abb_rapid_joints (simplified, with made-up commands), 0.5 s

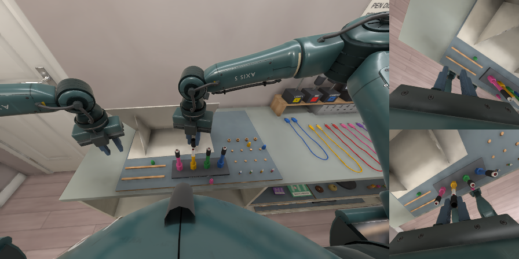R joints 109 18 -108 105 -75 74 -82, 396 -24 208, 0 0 -100, -27 -96 0, 16. L joints 116 56 -121 121 -85 77 -100, 391 247 193, 3 5 -100, 33 -94 -4, 29. Torso joints 406. Base. Head -4 46. Camera 110 -6 556, 70 -5 -71, -8 -100 0
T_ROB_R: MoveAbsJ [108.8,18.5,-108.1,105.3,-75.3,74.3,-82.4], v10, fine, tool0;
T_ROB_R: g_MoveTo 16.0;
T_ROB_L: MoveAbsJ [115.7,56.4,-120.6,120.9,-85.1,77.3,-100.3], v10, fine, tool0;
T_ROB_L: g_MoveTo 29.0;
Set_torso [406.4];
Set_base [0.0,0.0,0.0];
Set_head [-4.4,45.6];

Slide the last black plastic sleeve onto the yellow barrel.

T_ROB_R: MoveAbsJ [107.5,17.8,-108.8,105.0,-76.6,73.4,-82.3], v20, fine, tool0;
T_ROB_R: g_MoveTo 0.0;
Set_head [-4.3,45.6];
